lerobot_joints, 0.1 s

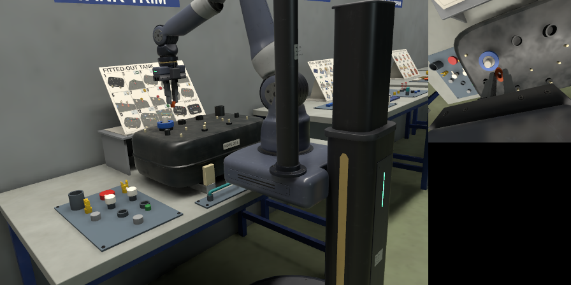R joints -13 25 87 0 68 13, 478 102 290, 0 1 -100, 0 -100 -1, 17. Torso joints 495. Base. Camera -521 791 447, 73 -64 -26, -67 -74 -7
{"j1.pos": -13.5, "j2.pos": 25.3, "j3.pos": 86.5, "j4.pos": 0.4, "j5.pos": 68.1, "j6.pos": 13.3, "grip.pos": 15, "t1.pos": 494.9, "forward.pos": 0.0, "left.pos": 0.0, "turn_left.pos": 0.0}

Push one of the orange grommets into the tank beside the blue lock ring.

{"j1.pos": -7.6, "j2.pos": 28.5, "j3.pos": 83.2, "j4.pos": 0.0, "j5.pos": 68.2, "j6.pos": 7.6, "grip.pos": 0, "t1.pos": 494.9, "forward.pos": 0.0, "left.pos": 0.1, "turn_left.pos": 0.0}
